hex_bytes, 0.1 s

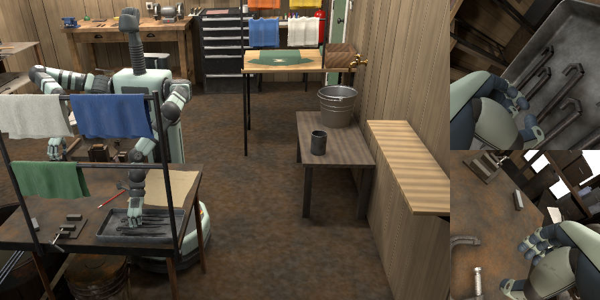R -788 839 1563, 0 100 1, -26 1 -97, 39, tips 12 13 104, 18 65 105, 3 65 105, -11 65 102. L -397 981 1221, 1 100 7, 4 -7 100, 3, tips 15 -27 89, 16 -49 91, 5 -36 62, -8 -34 54. Base. Camera 1724, -2 47 88, 100 4 0

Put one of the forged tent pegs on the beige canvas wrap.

80080080080080080082180080080080080080080080080080080080080080480C800800800F0C8008008007FE7DE803800800800800800800800800800
